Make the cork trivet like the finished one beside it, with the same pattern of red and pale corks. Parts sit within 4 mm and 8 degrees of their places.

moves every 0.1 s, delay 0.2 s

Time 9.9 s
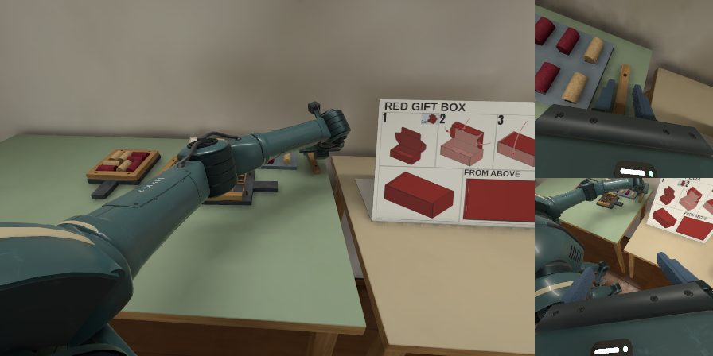C534 R588510235462562569583490555110e616540159 L534594423495568573600500507032e476555339 E534534

hold
L500500500
L500500500500500500477
hold
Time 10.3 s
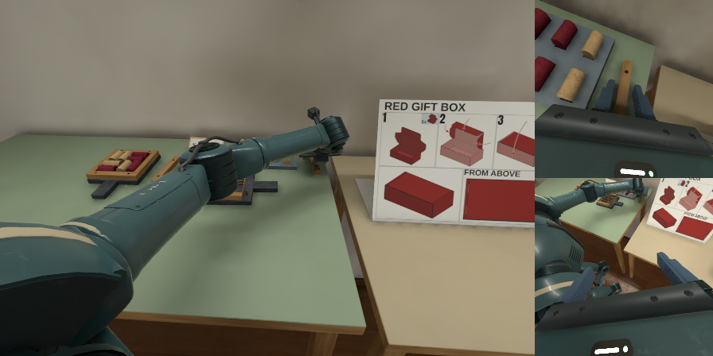C534 R588509235462562569583490555110e616540159 L534597423495568573600500507032e477556339 E534534

hold
hold
hold
hold
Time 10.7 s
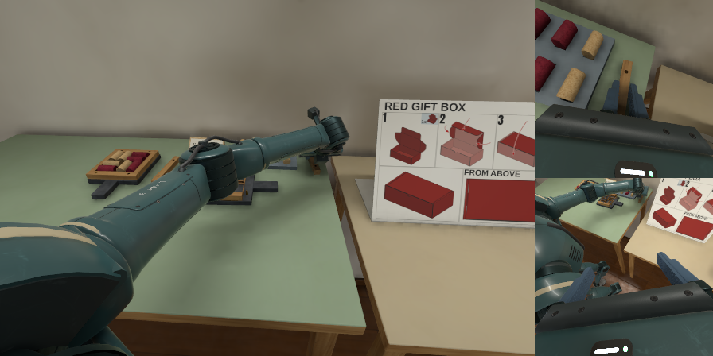C534 R588509235462562569583490555110e616540159 L534597423495568573600500507017e477556339 E534534

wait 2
L500494500
L499486499
L495472496
L489462492500501500500
L478461484500502500500
L468466477500502500500
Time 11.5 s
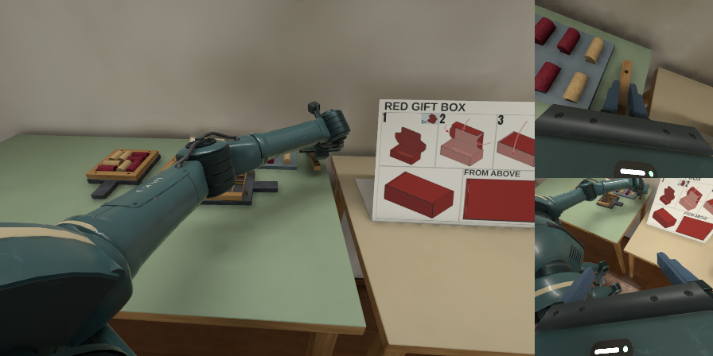C534 R588510235462562569583490555110e616540158 L534591423495568573600500507017e475554340 E534534

L460479471499502500500
L456489468499502500500
L454500467499502500500e440499494
L454504467499502500500
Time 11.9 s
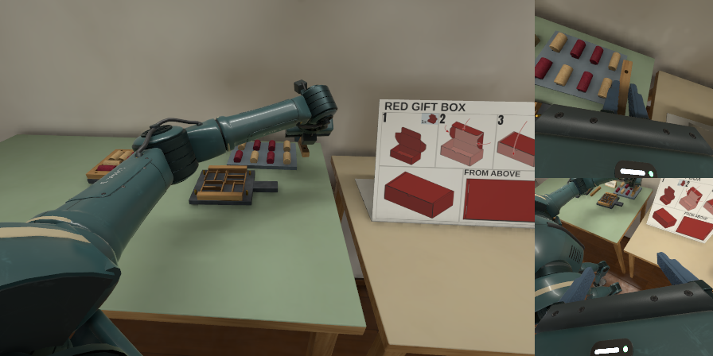C534 R588509235462562569583490555110e616540159 L522577414498568573600499504017e456550342 E534534

L455508467499502501500
L456511467500502501500
L460514470500502500500
L467514476499502500500
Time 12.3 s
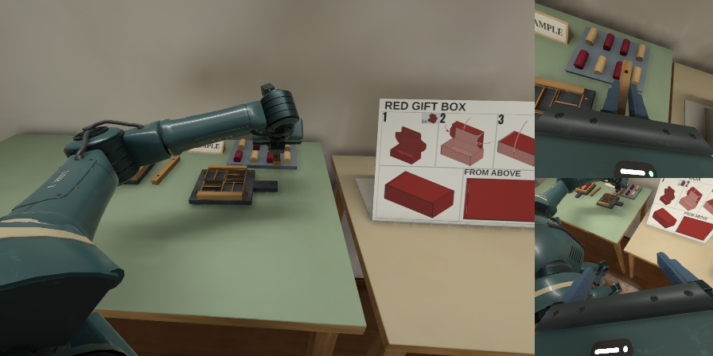C534 R588509235462562569583490555110e616540158 L501578398500568573600500500017e427550337 E534534

L478512484
L487509490
L493506495
L496503497
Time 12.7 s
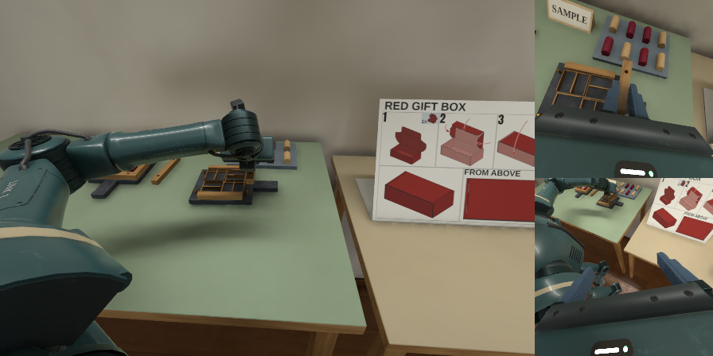C534 R588509235462562569583490555110e616540158 L490582390502568573600500498017e416550331 E534534

L499501499
hold
hold
hold
